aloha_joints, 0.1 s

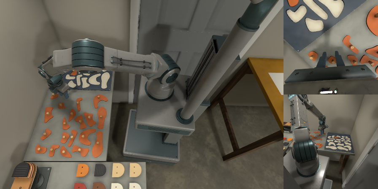R joints -35 55 -40 96 46 47 87, 597 71 851, 0 -1 -100, -92 39 0, 28. Torso joints 551. Base. Camera 159 539 1687, -1 -55 -84, -99 -11 8
[-0.617, 0.961, -0.702, 1.683, 0.803, 0.814, 1.519, 0.26, 0.551, 0.000, 0.000, 0.000]

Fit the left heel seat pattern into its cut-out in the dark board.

[-0.634, 0.973, -0.703, 1.660, 0.801, 0.825, 1.549, 0.26, 0.551, 0.000, 0.000, 0.000]
